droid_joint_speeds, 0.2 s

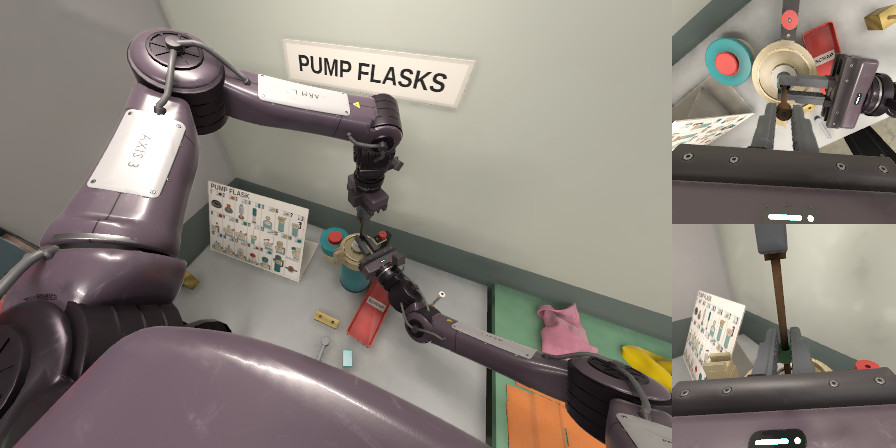R joints 49 22 -107 80 42 1 -121, 528 124 284, 61 79 2, 79 -61 0, 13. L joints 112 24 -119 90 -71 20 -63, 529 127 375, 0 0 -100, -60 -80 0, 16. Torso joints 880. Camera 127 31 845, 58 26 -77, 40 -92 0

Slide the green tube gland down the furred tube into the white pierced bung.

[-0.13, -0.11, 0.00, -0.27, 0.06, 0.15, 0.03, 0.89, 0.00, 0.00, 0.00, 0.00, 0.00, 0.00, 0.00, 0.92, 0.000]
